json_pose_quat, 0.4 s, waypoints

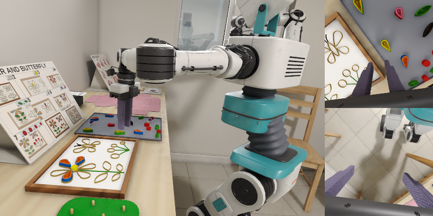R 312 -203 273, 0 0 -100, 0 100 0, 128. L 334 452 65, 0 1 -100, 39 -92 -1, 30. Base. Camera -318 856 370, 71 -65 -28, -65 -75 9
{"right": {"position": [0.312, -0.203, 0.273], "rotation": [0.000, 0.000, 1.000, 0.000], "gripper": 0.128}, "left": {"position": [0.334, 0.452, 0.065], "rotation": [0.004, -0.980, -0.198, -0.001], "gripper": 0.030}, "base": [0.000, 0.000, 0.000]}

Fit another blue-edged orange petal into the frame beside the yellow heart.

{"right": {"rotation": [0.000, 0.000, 1.000, 0.001]}, "left": {"position": [0.356, 0.378, 0.041], "rotation": [-0.001, -0.978, -0.207, -0.002]}}
